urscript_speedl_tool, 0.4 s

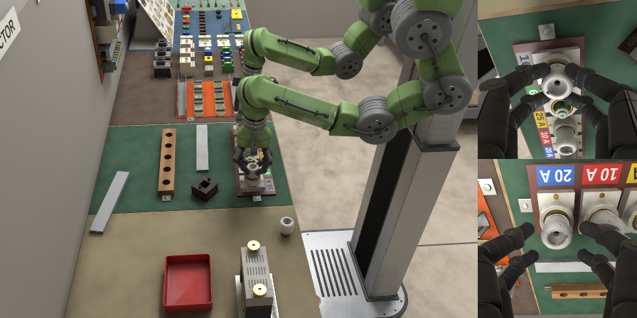R 31 837 1228, -15 99 -1, 8 0 -100, 49, tips 18 -32 146, 18 32 146, -18 32 146, -18 -31 146. L 57 847 973, 1 100 0, -100 1 6, 14, tips 19 15 145, 18 -15 145, -18 -15 145, -18 15 145. Base. Camera 927, 1 64 77, 100 -2 0

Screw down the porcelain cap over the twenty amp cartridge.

speedl(in_tool([0.013, 0.000, 0.014, -0.03, 0.33, -0.58]), a=5) # right
rq_move(177) # right
set_thumb([0.000, 0.013, 0.000]) # right
set_index([0.000, -0.012, 0.000]) # right
set_middle([0.000, -0.010, 0.000]) # right
set_ring([0.000, 0.010, 0.000]) # right
speedl(in_tool([0.001, 0.001, 0.002, -0.01, -0.01, 2.00]), a=5) # left
rq_move(255) # left
set_thumb([0.000, 0.000, 0.000]) # left
set_index([0.000, 0.000, 0.000]) # left
set_middle([0.000, 0.000, 0.000]) # left
set_ring([0.000, 0.000, 0.000]) # left
set_base([0.000, 0.000, 0.000])
